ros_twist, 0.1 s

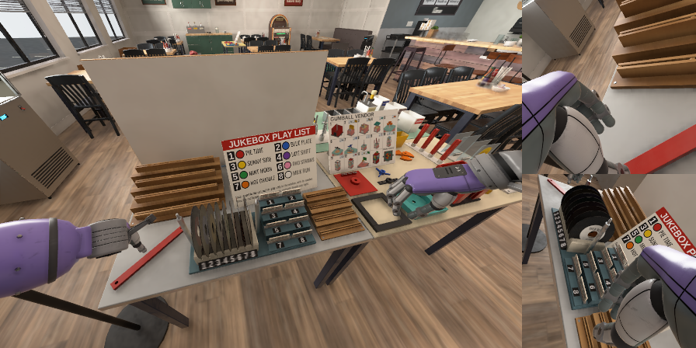R 416 -299 303, 0 1 -100, 34 94 1, 14, tips 16 32 125, 21 61 126, 4 61 126, -13 62 122. L 364 435 91, 4 -2 -100, -50 -87 0, 46, tips 15 -16 125, 21 -77 126, 4 -78 125, -13 -77 122. Base. Head 6 42. Camera 142 9 640, 73 8 -67, 11 -99 0

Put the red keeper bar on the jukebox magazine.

right_twist: {linear: {x: 0.000, y: 0.000, z: 0.000}, angular: {x: 0.00, y: 0.00, z: 0.00}}
right_gripper: {position: 0.014}
right_thumb: {thumb_x: 0.000, thumb_y: 0.000, thumb_z: 0.000}
right_index: {index_x: 0.000, index_y: 0.000, index_z: 0.000}
right_middle: {middle_x: 0.000, middle_y: 0.000, middle_z: 0.000}
right_ring: {ring_x: 0.000, ring_y: 0.000, ring_z: 0.000}
left_twist: {linear: {x: 0.004, y: 0.001, z: -0.094}, angular: {x: 0.00, y: 0.00, z: 0.00}}
left_gripper: {position: 0.046}
left_thumb: {thumb_x: 0.000, thumb_y: 0.000, thumb_z: 0.000}
left_index: {index_x: 0.000, index_y: 0.000, index_z: 0.000}
left_middle: {middle_x: 0.000, middle_y: 0.000, middle_z: 0.000}
left_ring: {ring_x: 0.000, ring_y: 0.000, ring_z: 0.000}
cmd_vel: {linear: {x: 0.000, y: 0.000}, angular: {z: 0.00}}
head: {pan: 0.00, tilt: 0.00}
